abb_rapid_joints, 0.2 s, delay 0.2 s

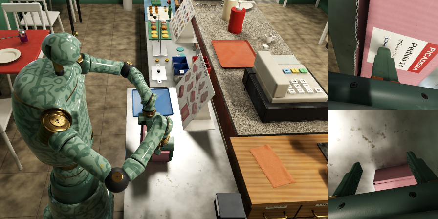R joints 70 39 -60 101 122 -135 17, 485 -208 977, -1 -1 -100, -100 6 1, 80. L joints 74 22 -82 98 102 -95 9, 446 18 903, -1 -22 -98, 100 -6 1, 0. Torso joints 340. Base. Camera 384 -1093 2045, 9 75 -66, 99 -10 3
T_ROB_R: MoveAbsJ [70.2,38.9,-60.0,101.0,121.9,-134.6,17.5], vmax, fine, tool0;
T_ROB_R: g_MoveTo 79.9;
T_ROB_L: MoveAbsJ [74.3,22.1,-82.4,97.6,101.9,-95.4,8.8], vmax, fine, tool0;
T_ROB_L: g_MoveTo 0.0;
Set_torso [340.1];
Set_base [0.0,0.0,0.0];

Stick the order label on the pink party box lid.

T_ROB_R: MoveAbsJ [70.2,38.8,-60.0,100.9,121.9,-134.6,17.5], vmax, fine, tool0;
T_ROB_L: MoveAbsJ [81.3,26.1,-80.5,100.2,111.6,-100.1,9.5], vmax, fine, tool0;
T_ROB_L: g_MoveTo 18.6;
